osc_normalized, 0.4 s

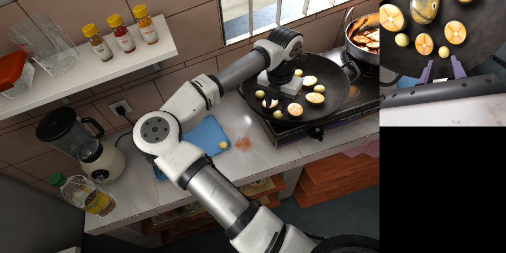R 685 -154 827, -1 0 -100, -81 -58 0, 40. Base. Camera 288 102 1382, 62 3 -78, -25 -94 -24

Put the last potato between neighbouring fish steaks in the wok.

[-0.034, 0.306, 0.177, -0.004, -0.004, -0.439, 0.20, 0.000, 0.000, 0.000]
